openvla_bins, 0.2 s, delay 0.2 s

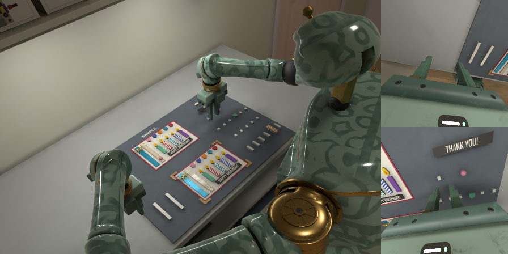R 88 -51 1305, 9 74 67, 72 -51 47, 24. L -162 244 918, 9 73 67, 72 -51 47, 60. Base. Camera 893, -8 -73 -67

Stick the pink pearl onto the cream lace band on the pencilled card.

133 123 138 128 128 128 56 128 128 128 128 128 128 139 128 128 128
